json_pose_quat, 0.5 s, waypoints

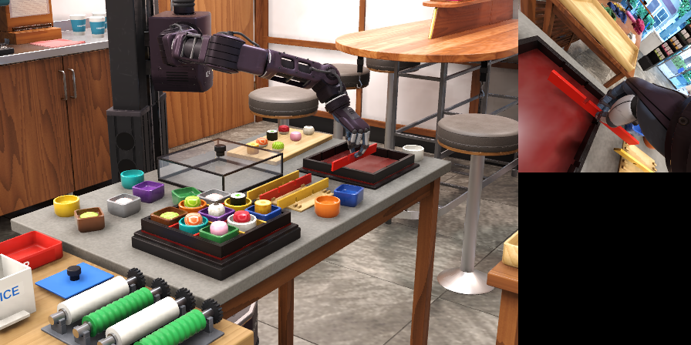R 578 -340 75, -3 2 -100, 87 -49 -4, 0, tips 13 33 104, 19 46 105, 7 46 105, -8 34 48, -18 34 43. Base. Camera 628 -2088 607, -16 93 -32, 99 17 -1
{"arm": {"position": [0.578, -0.340, 0.075], "rotation": [0.015, -0.862, -0.506, 0.010], "gripper": 0.000, "thumb": [0.013, 0.033, 0.104], "index": [0.019, 0.046, 0.105], "middle": [0.007, 0.046, 0.105], "ring": [-0.008, 0.034, 0.048], "little": [-0.018, 0.034, 0.043]}, "base": [0.000, 0.000, 0.000]}

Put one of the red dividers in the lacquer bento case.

{"arm": {"position": [0.615, -0.266, 0.067], "rotation": [0.023, -0.862, -0.506, 0.012], "thumb": [0.015, 0.051, 0.097], "index": [0.018, 0.037, 0.101], "middle": [0.005, 0.036, 0.100], "ring": [-0.009, 0.036, 0.047], "little": [-0.018, 0.036, 0.043]}}
